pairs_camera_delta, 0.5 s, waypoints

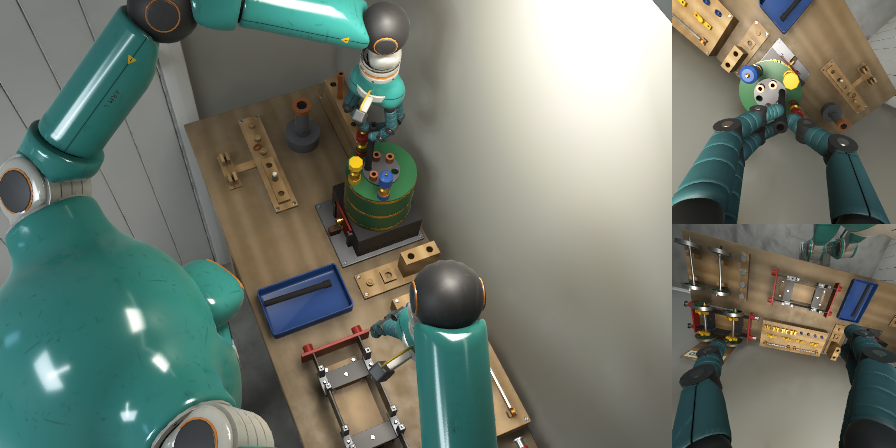R 107 185 898, -1 49 87, -61 -70 38, 126, tips 0 -75 146, 12 74 147, -12 74 147. L 60 -164 1188, -3 47 88, -90 -41 18, 3, tips 0 11 145, 12 -8 146, -12 -11 147. Base. Camera 1277, 2 -48 -87

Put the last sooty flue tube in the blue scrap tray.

R: position x=+0 y=+0 z=+0 rotation rx=+0.0 ry=-0.4 rz=+0.3 index index_x=+0 index_y=+0 index_z=+0 middle middle_x=+0 middle_y=+0 middle_z=+0 | L: position x=+10 y=+28 z=-16 rotation rx=+14.2 ry=-2.7 rz=+1.8 grip=-3 thumb thumb_x=+0 thumb_y=-11 thumb_z=-5 index index_x=+0 index_y=+8 index_z=-3 middle middle_x=+0 middle_y=+10 middle_z=-4 | base forward=+0 left=+0 turn_left=+0.0
